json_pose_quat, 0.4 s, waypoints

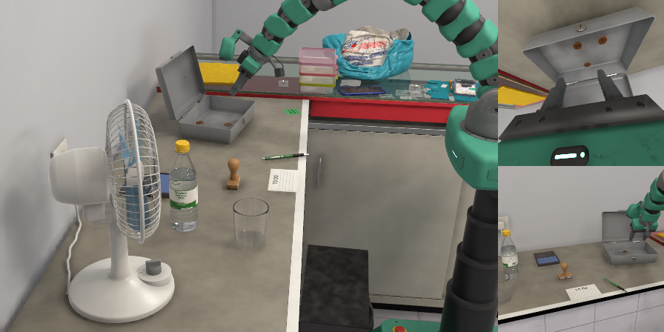R 765 -174 130, 51 -10 -85, 21 98 0, 60. Camera 554 1783 841, 8 -89 -44, -100 -9 2
{"arm": {"position": [0.765, -0.174, 0.130], "rotation": [0.268, 0.101, 0.958, -0.027], "gripper": 0.060}}

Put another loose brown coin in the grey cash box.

{"arm": {"position": [0.723, -0.165, 0.155], "rotation": [0.262, 0.101, 0.959, -0.027]}}
